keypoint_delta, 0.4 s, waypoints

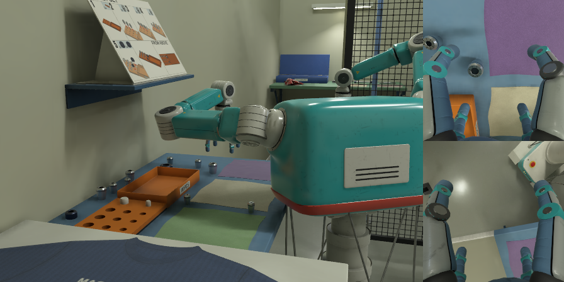R 503 346 1681, 0 100 0, -97 0 -24, 126, tips 0 -73 123, 72 0 123, 0 72 123, -72 0 123. L 41 383 1615, 1 100 0, 89 -1 46, 114, tips 0 64 123, 64 0 124, 0 -64 124, -64 0 124. Base. Camera 488, 0 22 98, 100 1 0

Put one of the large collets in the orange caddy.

R500500500500500500500500500 L499500500478499489523499512t500490500i483500500m500517500r517500500 B500500500
